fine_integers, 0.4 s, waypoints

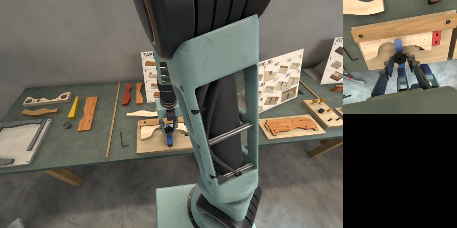R 366 96 105, 0 1 -100, 12 -99 -1, 41. Base. Camera -5 126 680, 62 -7 -78, -11 -99 0
36616,9595,10505,-31283,-1890,47,4068,0,0,0

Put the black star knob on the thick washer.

36619,9706,10512,-31201,-1919,33,5487,10,-21,0
